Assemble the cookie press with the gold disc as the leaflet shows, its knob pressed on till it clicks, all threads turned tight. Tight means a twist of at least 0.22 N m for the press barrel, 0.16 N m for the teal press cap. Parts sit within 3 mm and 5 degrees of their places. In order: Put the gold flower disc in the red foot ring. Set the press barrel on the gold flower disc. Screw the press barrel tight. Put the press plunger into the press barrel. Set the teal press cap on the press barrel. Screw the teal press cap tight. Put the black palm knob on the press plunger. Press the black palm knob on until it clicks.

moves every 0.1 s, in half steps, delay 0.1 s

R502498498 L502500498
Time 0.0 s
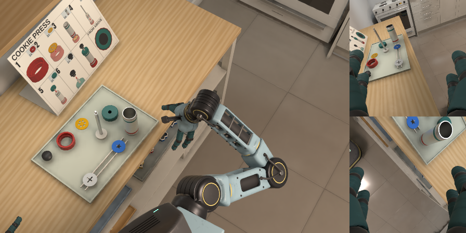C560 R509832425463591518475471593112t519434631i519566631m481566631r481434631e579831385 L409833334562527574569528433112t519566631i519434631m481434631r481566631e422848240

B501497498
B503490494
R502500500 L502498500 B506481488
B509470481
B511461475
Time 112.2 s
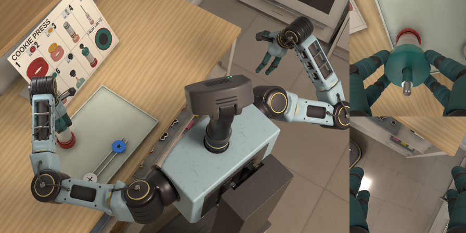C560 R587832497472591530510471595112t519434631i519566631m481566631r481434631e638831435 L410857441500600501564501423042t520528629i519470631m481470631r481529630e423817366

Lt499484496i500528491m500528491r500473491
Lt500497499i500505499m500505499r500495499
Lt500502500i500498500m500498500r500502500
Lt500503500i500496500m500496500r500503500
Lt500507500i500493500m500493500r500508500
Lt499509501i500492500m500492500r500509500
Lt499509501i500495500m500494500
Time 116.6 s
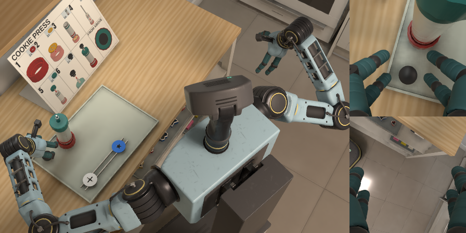C560 R587832497472591530510471595112t519434631i519566631m481566631r481434631e638831435 L397877427517588545594500465048t519533631i519468631m481468631r481532631e425823336

L502548498t500494500i500506500m500506500r500494500
L502542498t500488500i500511500m500512500r500488500
L502532498i500511500
Lt500492498i500513496m500513497r500487496
L502510498t500483494i500528488m500528489r500471488
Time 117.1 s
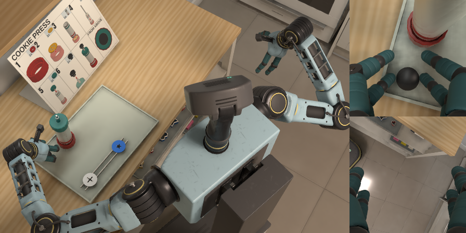C560 R587832497472591530510471595112t519434631i519566631m481566631r481434631e638831435 L397885428517587546594500465028t519522631i519478631m481476631r481524632e426825337

L502508498500500498500t500475488i500538477m500541477r500458476
Lt500480490i500530482m500539478r500461478
Lt500511505i500482508m500503500r500498500
Lt500512506m500503501r500498501
Li500481508m500504501r500497501
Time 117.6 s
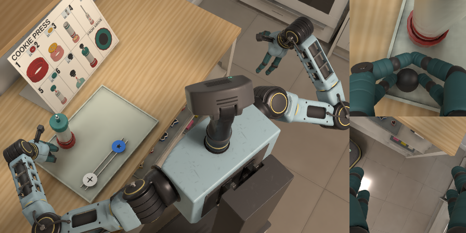C560 R587832497472591530510471595112t519434631i519566631m481566631r481434631e638831435 L397885428517587546594500465001t519512628i519495625m481477631r481523631e426826337

Lm500506500r500495500
Lr500494499
Lm500507499r500493499
L502500498m500508499r500492499
L502490498
L506478496m500509498r500491498
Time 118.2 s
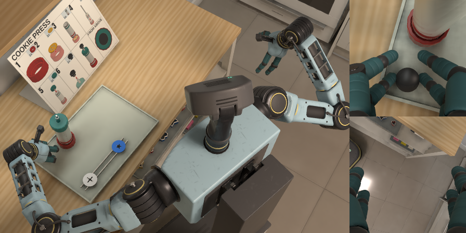C560 R587832497472591530510471595112t519434631i519566631m481566631r481434631e638831435 L397886427517587546594500465025t519520632i519480631m481476632r481524632e426826337

L515460491m500510497
L527442482m500511497r500490497
L540422473m500511497r500489497
L553408463m500512496
L561396459r500488496
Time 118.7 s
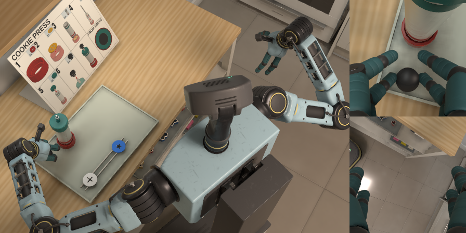C560 R587832497472591530510471595112t519434631i519566631m481566631r481434631e638832435 L401876425517587546594500466025t519520632i519480631m481477632r481524632e426820330

L567388456500500500500m500513496r500487496
L568384454498494498500
L572382454498486498500m500513496r500486495
L572384454496476498500m500514495
L575386458496466498500r500485495
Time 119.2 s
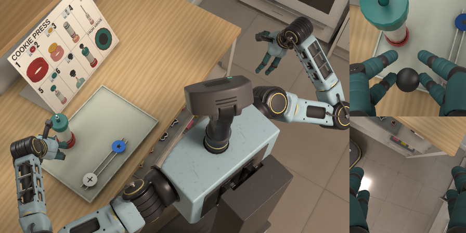C560 R587832497472591530510471595112t519434631i519566631m481566631r481434631e638831435 L413855417514588546595500470025t519521632i519479631m481477632r481523632e429806317

L576396477496458498500m500515495r500485495
L577414505496454498500m500516495r500484495
L556442547496450498500
L527468582498450500500m500517495r500483495e452572600
L483486604500450500500r500482494e450578625
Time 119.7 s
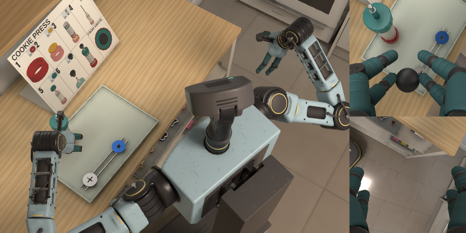C560 R587832497472591530510471595112t519434631i519566631m481566631r481434631e638831435 L426838416501589545600500499025t519521632i519479631m481477632r481523632e427806319

L449494611502450502500m500518494e461564630
L429498608504454502500r500481494e472548623
L424498601506456503500i500501500m500519494
L431498586506462503500r500480493
L444498569506468503500
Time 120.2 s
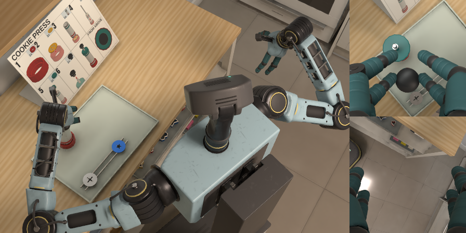C560 R587832497472591530510471595112t519434631i519566631m481566631r481434631e638831435 L414837439485588544595500532024t519521632i519480631m481477632r481523631e422816343

L462500545m500520493
Lm500521493r500479493
hold
Lr500478492
Lm500522492
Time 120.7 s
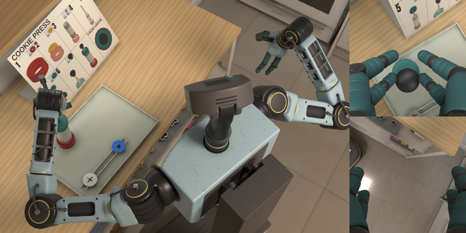C560 R587832497472591530510471595112t519434631i519566631m481566631r481434631e638831435 L409837445481588544592500540024t519521632i519480631m481477632r481523631e421817349

Lm500523492r500477492
hold
Lm500524492
Lr500476491
L500498496m500525491
Lr500475491
hold
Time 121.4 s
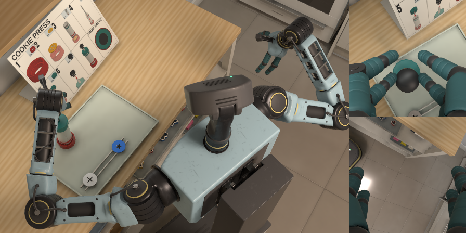C560 R587832497472591530510471595112t519434631i519566631m481566631r481434631e638831435 L409837445480587545592500540024t519521632i519480631m481477632r481522631e421817349

Lm500526490
Lr500474490
hold
Lm500527489r500473489
L500502498
L500506500m500528488
L500508500r500472489
L500510500m500529488
L500512498
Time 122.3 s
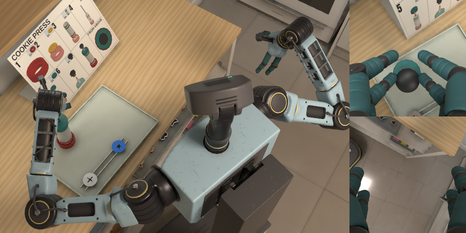C560 R587832497472591530510471595112t519434631i519566631m481566631r481434631e638831435 L409838445480587545592500540024t519521632i519480631m481478632r481522632e421817349

L502514498r500471488
L502514498m500530487
L502512498500498500500r500470488
L500510498
Lm500531486r500469487
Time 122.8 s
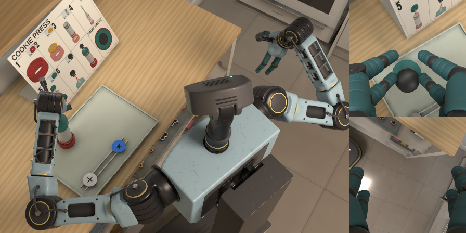C560 R587832497472591530510471595112t519434631i519566631m481566631r481434631e638831435 L409840445480587544591500541024t519521632i519480631m481477632r481522632e422818349

hold
hold
Lt500511499i500488500m500520490r500480491
Lt500512500i500487501m500518491r500483492
Li500488500m500516491r500485492
L502500498t500505500m500514493r500487493
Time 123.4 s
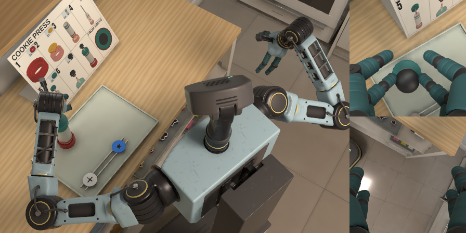C560 R587832497472591530510471595112t519434631i519566631m481566631r481434631e638831435 L409841445480587544591500541045t519531631i519470631m481477630r481523630e422818349

Lm500512495r500488495
Lm500510496r500490496
Lm500509497r500492497
Lm500507498r500494498
Lm500505499r500495499
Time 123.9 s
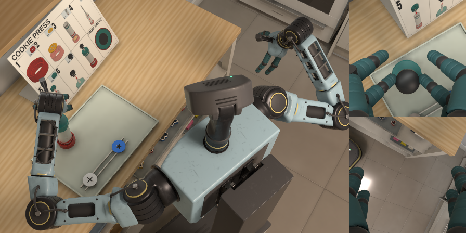C560 R587832497472591530510471595112t519434631i519566631m481566631r481434631e638831435 L409841445480587544591500541050t519533631i519467631m481477629r481524629e422818349

Lm500503499r500497499
Lm500502500r500499500
Lm500500501r500501500
Lm500499501r500502501
Lm500498501r500503501
Lm500496501r500505501
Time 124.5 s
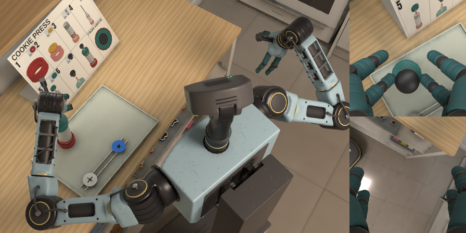C560 R587832497472591530510471595112t519434631i519566631m481566631r481434631e638831435 L409841445480587544591500541050t519533631i519467631m481475630r481526630e422818349

Lm500495501r500507501
Lm500494501
hold
L500488498m500496500
L500470498
